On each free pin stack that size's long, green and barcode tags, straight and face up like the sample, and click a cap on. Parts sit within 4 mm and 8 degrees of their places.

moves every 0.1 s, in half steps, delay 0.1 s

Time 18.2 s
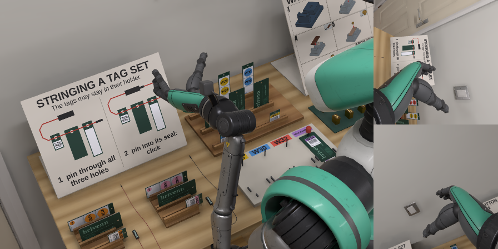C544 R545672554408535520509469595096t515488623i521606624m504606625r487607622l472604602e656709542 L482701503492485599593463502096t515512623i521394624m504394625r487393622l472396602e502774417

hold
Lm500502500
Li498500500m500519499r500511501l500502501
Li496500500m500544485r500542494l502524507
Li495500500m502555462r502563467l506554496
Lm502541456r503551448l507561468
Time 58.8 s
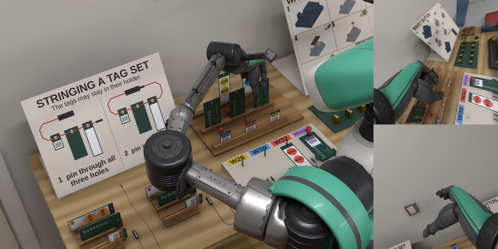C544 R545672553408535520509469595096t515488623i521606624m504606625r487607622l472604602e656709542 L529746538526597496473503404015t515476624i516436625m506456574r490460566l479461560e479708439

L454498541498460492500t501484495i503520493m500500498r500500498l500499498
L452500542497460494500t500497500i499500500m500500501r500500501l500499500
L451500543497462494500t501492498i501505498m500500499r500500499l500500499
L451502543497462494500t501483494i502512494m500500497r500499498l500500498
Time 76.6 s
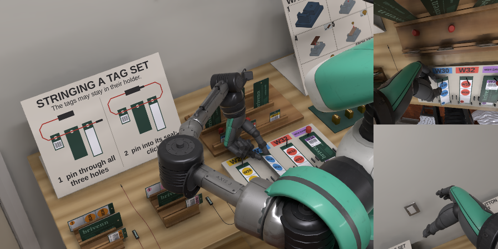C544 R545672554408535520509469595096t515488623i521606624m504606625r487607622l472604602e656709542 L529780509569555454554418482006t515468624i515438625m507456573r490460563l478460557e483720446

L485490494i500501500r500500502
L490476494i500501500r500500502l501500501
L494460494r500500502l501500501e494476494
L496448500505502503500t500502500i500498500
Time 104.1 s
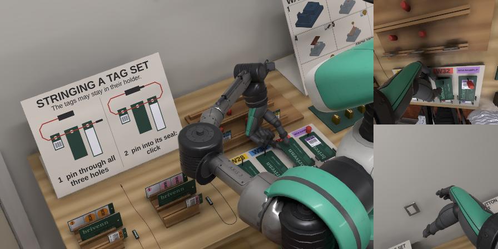C544 R545672554408535520509469595096t515488623i521606624m504606625r487607622l472604602e656709542 L544780517568556452554418481006t515468624i515439625m506456570r490460563l479461556e494721456

L482496495m500500502
L481492494m500500502r500500502l500500502
L486486492m500500502
L490468492r500500501
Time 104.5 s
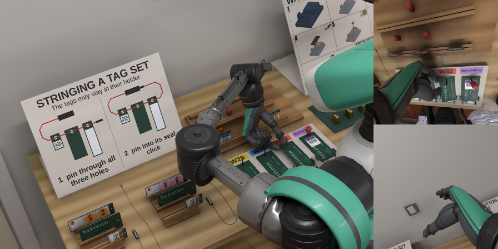C544 R545672553408535520509469595096t515488623i521606624m504606625r487607622l472604602e656709542 L541779516568556452554418481005t515468624i515439625m506456573r490460565l478461559e491720454

L494454494502500501500t500502500i500498500m500501501
L489458499510504503500
L478470502519506506500t500501500
L469474506528510507500
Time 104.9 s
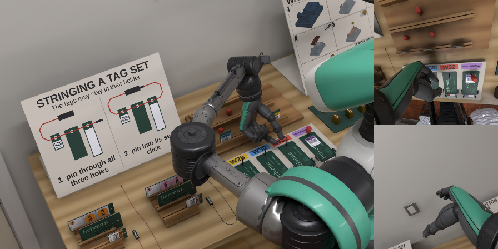C544 R545672554408535520509469595096t515488623i521606624m504606625r487607622l472604602e656709542 L539771515566559454555420477007t515469624i515438625m506456574r490460566l478461560e488716451

L465476506532512509500
L462476506534512510500e469474462
L459478507535512511500
L458482506535512511500
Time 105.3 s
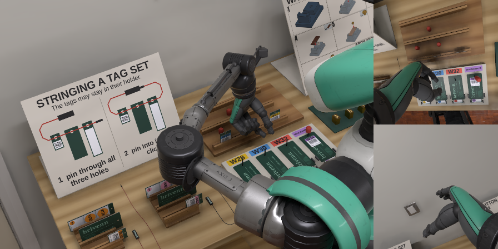C544 R545672554408535520509469595096t515488623i521606624m504606625r487607622l472604602e656709542 L531767517559573464557432455007t515469624i515437625m506456574r490460566l478461560e481712443

L458488506534510510500
L455490507534510510500
L451492505535512511500
L451494505536512509500
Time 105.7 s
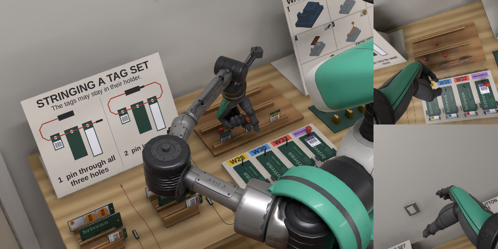C544 R545672554408535520509470595096t515488623i521606624m504606625r487607622l472604602e656709542 L521764519550584480557450435007t515469624i515437625m506457574r490460566l478461560e475711433

L451496505535512508500
L451498505534510510500
L449500506535510511500
L450504507535512511500e482512442
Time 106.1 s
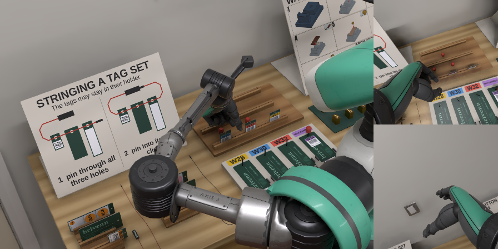C544 R545672553408535520509469595096t515488623i521606624m504606625r487607622l472604602e656709542 L511764521543590498554473420007t515469624i515437625m506457574r490460566l478461560e470714421

L451510505534512510500
L464524503524508506500
L479538500514504503500
L493530501508502502500
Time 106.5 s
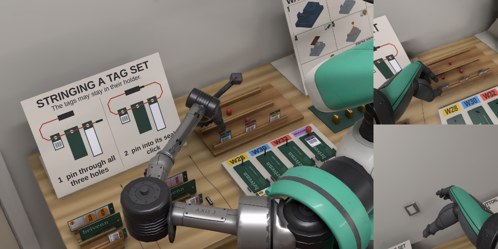C544 R545672553408535520509469595096t515488623i521606624m504606625r487607622l472604602e656709542 L502768523538592513549492413007t515469624i515437625m506457574r490460566l478461560e468718413

hold
hold
hold
hold
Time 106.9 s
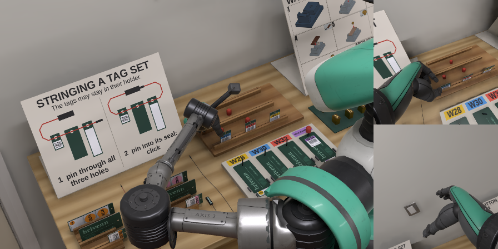C544 R545672553408535520509469595096t515488623i521606624m504606625r487607622l472604602e656709542 L501770523537592515548495413007t515469624i515437625m506457574r490460566l478461560e468719413

L505512503501500498500
L510526503t500498500i500503500
L513532505501500498500t500496500i500505500
L511528504t500496500i500505500
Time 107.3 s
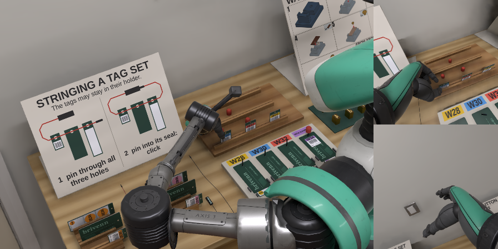C544 R545672554408535520509469595096t515488623i521606624m504606625r487607622l472604602e656709542 L503775524538591516548495413004t515467624i516440626m507457574r490460566l478461560e469722414

L508516502t500496500i501505500
Lt500496500i501505500
L500500500t500496500i501505500
Lt500496500i500505500
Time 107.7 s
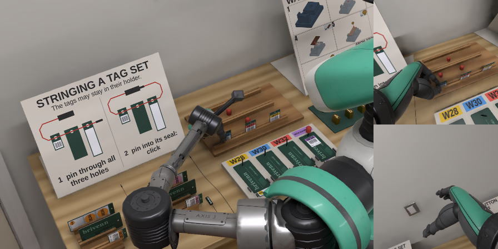C544 R545672553408535520509469595096t515488623i521606624m504606625r487607622l472604602e656709542 L504777524538591516548495413000t515462624i517445626m506457574r490460566l478461560e469723414

Lt500496500
Lt500499500
Lt500496498i501505498m500500499r500500499l501500499
Lt501494497i502508497m500500497r500500497l501500497
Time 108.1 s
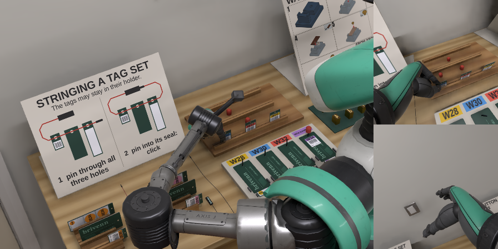C544 R545672553408535520509469595096t515488623i521606624m504606625r487607622l472604602e656709542 L504777524538591516548495413000t515461624i516448626m506457574r490460566l478461560e469723414

L500494500i501507497
L501464498497498498500t501493498i501507498m500500497r500500497l501500497
L503434495492498498500m500500497r500500497l501500497e498462503
L508434486482494495500m500500497e499452511
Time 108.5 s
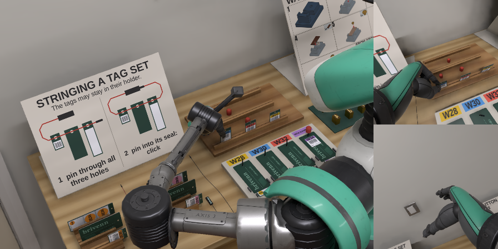C544 R545672554408535520509469595096t515488623i521606624m504606625r487607622l472604602e656709542 L504770523539591514549493413000t515461624i517449626m507457570r491460562l479461556e469719414

L515454477470492492500m500500497r500500497l500500498e503460520
L525478475463490488500e508474532
L531488478463490488500i501506498m500500497r499499498l500499499
L538500482462488490500
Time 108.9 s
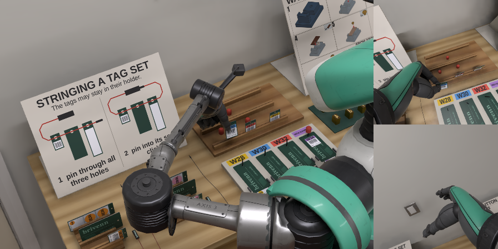C544 R545672554408535520509469595096t515488623i521606624m504606625r487607622l472604602e656709541 L509764518545589496554470421000t515461624i517449625m507456567r491460559l479461554e470713420

L540504486462488490500
L544506488462490490500m500499499r500499499l500499499
L544506488463490488500
L542508487463490488500
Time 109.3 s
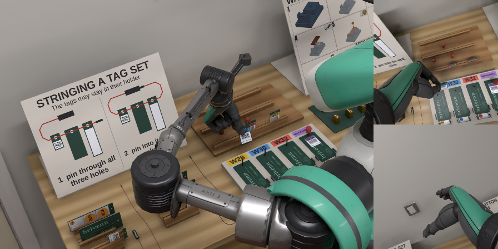C544 R545672554408535520509469595096t515488623i521606624m504606625r487607622l472604602e656709542 L518765515553582477556446437000t515461624i517449625m507456565r490459558l479459553e474711430

L540510486462490490500
L540512486462490490500
L537516486463488488500
L531524490465488489500e527510542
